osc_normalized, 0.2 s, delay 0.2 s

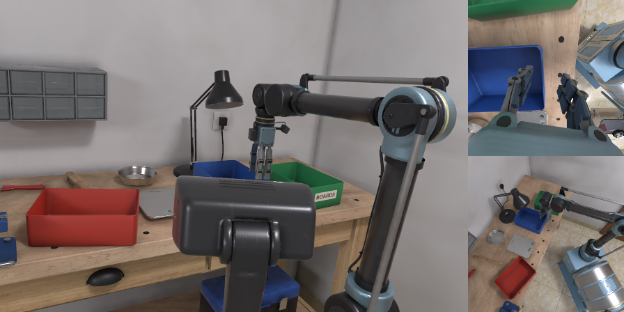R 628 356 141, 0 0 -100, -87 -49 0, 60. Camera -620 128 540, 93 24 -27, 27 -96 9

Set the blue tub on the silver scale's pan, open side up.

[-0.022, 0.079, -0.031, -0.001, 0.000, 0.139, 0.01]
